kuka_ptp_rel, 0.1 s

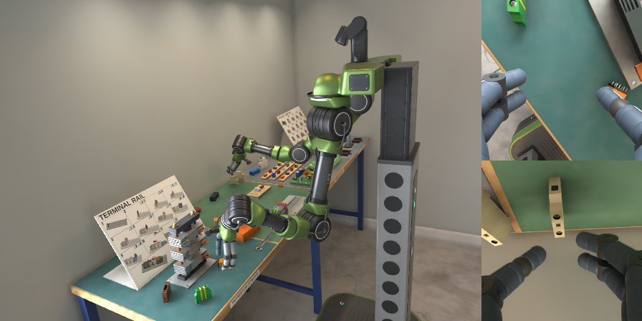R joints -5 42 61 -43 -78 -77, 815 -230 86, 50 2 -87, -5 100 -1, 29, tips 0 -24 145, 12 22 146, -12 23 146. L joints 64 9 117 52 -112 102, 358 565 93, 20 12 -97, 80 -60 9, 68, tips 0 43 146, 12 -42 147, -12 -42 147. Torso joints 577. Base. Camera -293 1404 779, 51 -80 -31, -86 -51 -10

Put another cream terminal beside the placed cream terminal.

R: PTP_REL {A1 0.11, A2 -0.34, A3 -0.63, A4 0.10, A5 0.73, A6 0.62}
L: GRIP(68.7)
